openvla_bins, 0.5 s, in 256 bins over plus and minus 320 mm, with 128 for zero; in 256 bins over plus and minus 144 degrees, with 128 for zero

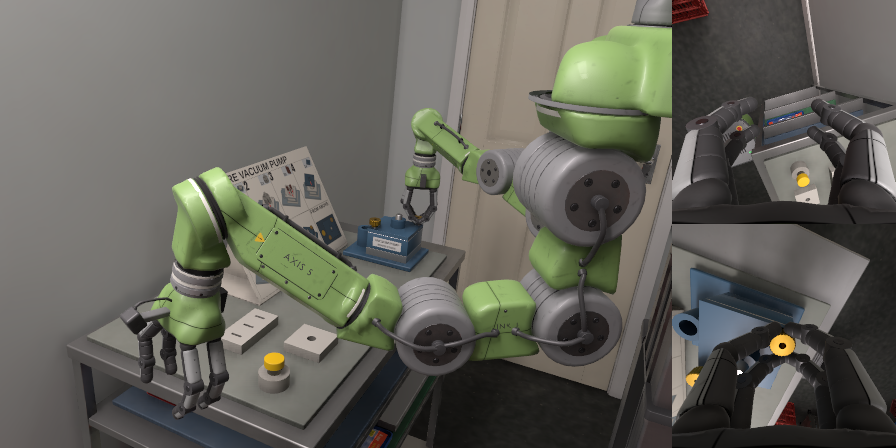R 224 -16 1525, -5 93 36, 99 8 -9, 2, tips 19 -10 145, 18 8 146, -18 3 145, -18 -3 144. L -208 210 725, -26 91 34, -71 -41 56, 59, tips 18 38 147, 18 -38 147, -18 -38 147, -18 38 147. Base. Camera 644, 5 -93 -36

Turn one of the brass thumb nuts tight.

128 128 128 128 126 128 33 128 123 129 128 136 130 128 137 130 128 119 130 128 128 128 128 128 128 121 128 128 128 128 128 128 128 128 128 128 128 128 128 128 128
